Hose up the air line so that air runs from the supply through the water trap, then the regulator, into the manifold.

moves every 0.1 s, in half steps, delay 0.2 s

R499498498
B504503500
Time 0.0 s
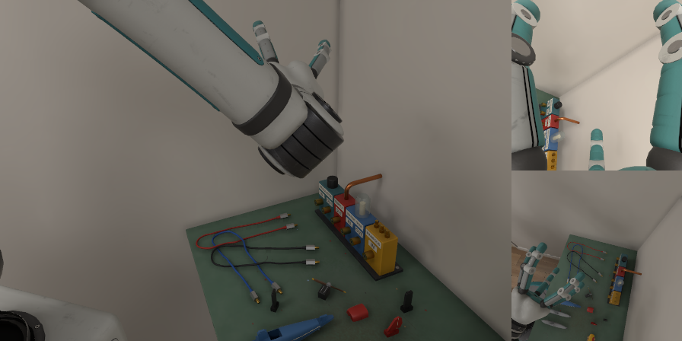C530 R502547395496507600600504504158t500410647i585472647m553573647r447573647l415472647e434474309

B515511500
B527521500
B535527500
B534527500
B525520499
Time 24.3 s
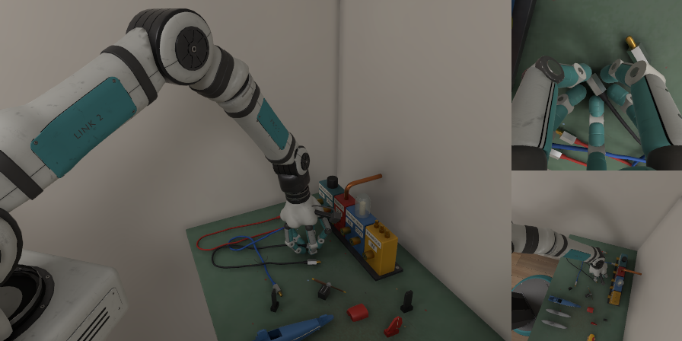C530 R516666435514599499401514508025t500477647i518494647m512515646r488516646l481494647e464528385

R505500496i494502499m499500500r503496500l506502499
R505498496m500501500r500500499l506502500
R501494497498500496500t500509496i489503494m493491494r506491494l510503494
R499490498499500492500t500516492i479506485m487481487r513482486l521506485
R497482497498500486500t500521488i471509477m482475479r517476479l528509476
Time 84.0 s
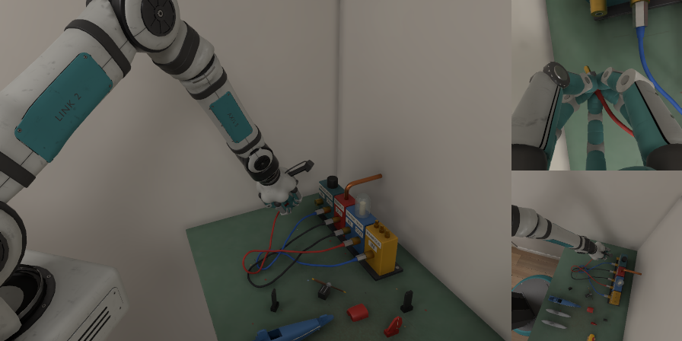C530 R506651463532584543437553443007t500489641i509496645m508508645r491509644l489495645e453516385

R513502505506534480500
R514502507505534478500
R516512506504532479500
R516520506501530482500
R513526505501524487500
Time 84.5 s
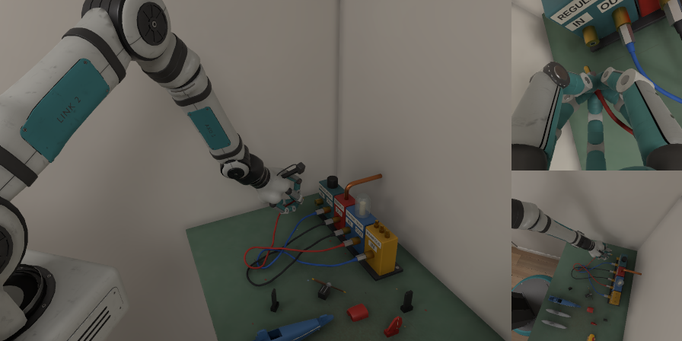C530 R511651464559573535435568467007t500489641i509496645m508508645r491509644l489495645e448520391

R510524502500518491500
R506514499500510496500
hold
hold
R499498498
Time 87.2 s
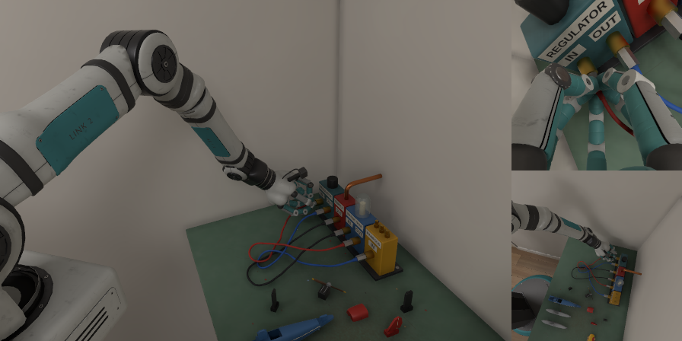C530 R520657468572567519435574483007t500491641i509497645m509510645r491511644l490497645e447535398

R497498497
hold
hold
R499498498t500507495i476509481m484482483r514484485l523509482
R502500499t500499500i489505491m492492492r507493493l511505492
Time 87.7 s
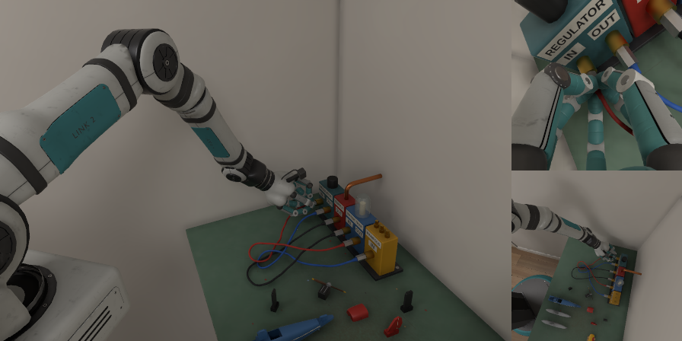C530 R520657467572566519436575483007t500490641i509496646m509508645r491509644l490495645e447535399

Rt500491504i505499499m501505500r499504501l495500499
Rt500489506i511498501m504509502r496509503l490498502
R499498498t500491504i512498501m504510502r496509503l489498502
R496496495
R490482493i503499501m501503501r498502501l497499501
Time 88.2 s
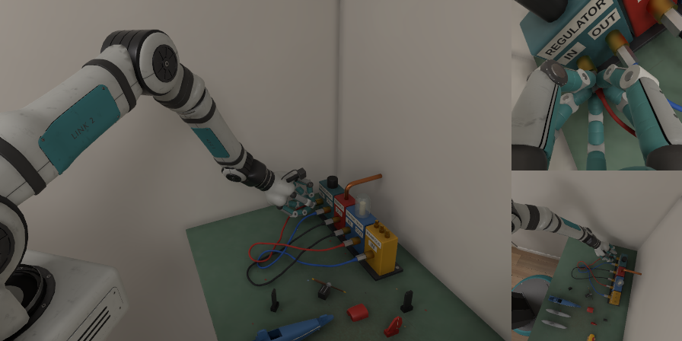C530 R520657468572566519436575483017t500483645i514495645m510512645r490512645l486495645e447535399

R485464491m500500501
R476442486501500497500m500499500
R469428479502500495500t500498501i501499500m501501500r499501500l499500500
R460422465502500495500t500494500i505498499m503504499r497504499l495498499
R454422455501500493500t500491500i508497499m505507499r495507499l492497499
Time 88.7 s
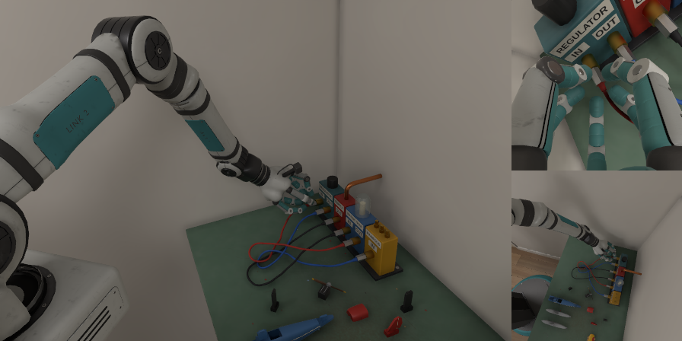C530 R515648466573565520437576483028t500478646i521493647m513518647r486518647l479493647e443524396

R453424449502502490500t500490500i510497500m506508500r494509500l490497500
R454428446504502489500t500489500i511497500m507509500r493510500l489497500
R457434447503500492500t500489500i511497500m507510500r493510500l489496500
R461440452503500492500t500489500i511496500m507510500r493509500l489496500
R470452463501500493500t500489500i511496500m507510500r493509500l489496500
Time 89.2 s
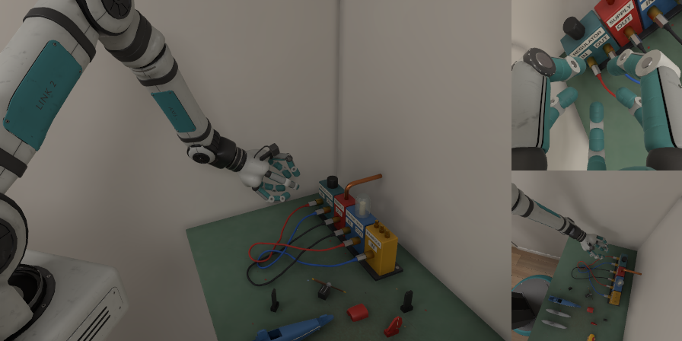C530 R505630455577560521442580486051t500466647i531490646m519527646r480527646l469490646e436508389

R480468474500502496500t500492500i509497500r495507500l491497500
R491484484m503504500
hold
Rl499500500
hold
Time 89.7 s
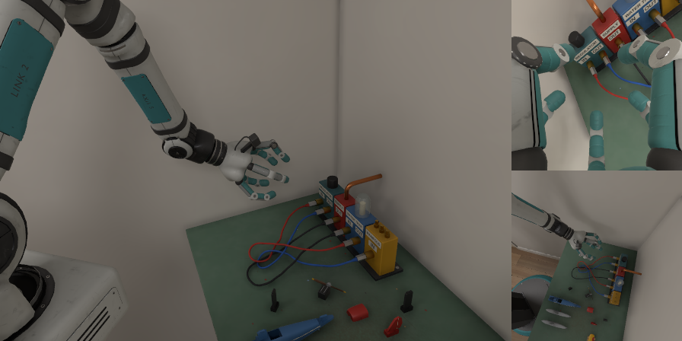C530 R497619447580556522446583487080t500451647i546485646m528539646r471539646l454485646e430498382

hold
hold
hold
hold
hold
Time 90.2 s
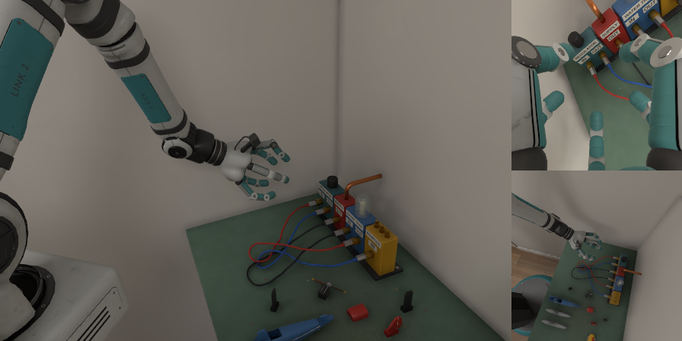C530 R497619447580556521446583487081t500451647i547485646m528539646r471539646l453485646e430498382

hold
hold
hold
hold
hold
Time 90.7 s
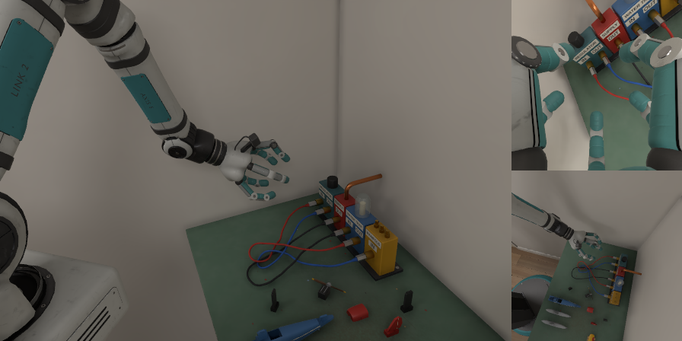C530 R497619447580556521446583487082t500451647i547485646m528539646r471539646l453485646e430498382

done
